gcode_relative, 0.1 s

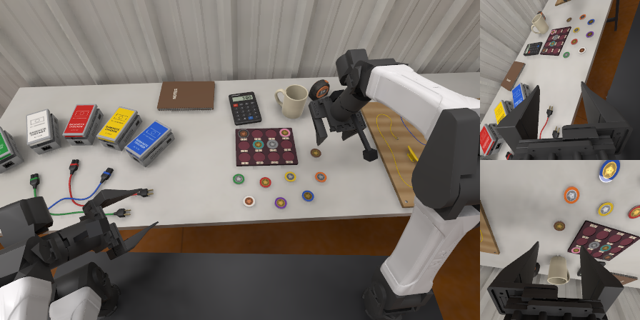R 459 -253 126, 29 7 -96, -24 97 0, 75. L 221 203 198, 62 -57 -54, -78 -48 -40, 75. Camera 24 1 693, 54 1 -84, 1 -100 0

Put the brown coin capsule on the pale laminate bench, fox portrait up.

T1 G91 G1 X-1.2 Y-0.5 Z-0.7 A-0.1 B0.2 C-0.1 S74.9
